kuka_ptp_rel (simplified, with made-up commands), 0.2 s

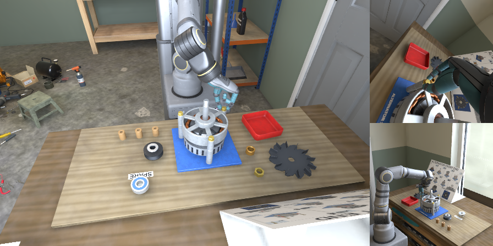R joints -52 0 -59 109 38 68 -91, 418 59 130, -1 -2 -100, 34 94 -2, 4, tips 13 28 105, 14 52 106, 5 37 53. Torso joints 405. Base. Camera 913 -127 527, -74 10 -67, 14 99 -1

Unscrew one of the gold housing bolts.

PTP_REL {A1 10.63, A2 -8.24, A3 17.10, A4 7.92, A5 -17.86, A6 -15.23, A7 36.39}
GRIP(7.8)
SET_thumb({thumb_x 0.0, thumb_y -4.3, thumb_z 0.2})
SET_index({index_x -0.4, index_y 4.0, index_z 0.3})
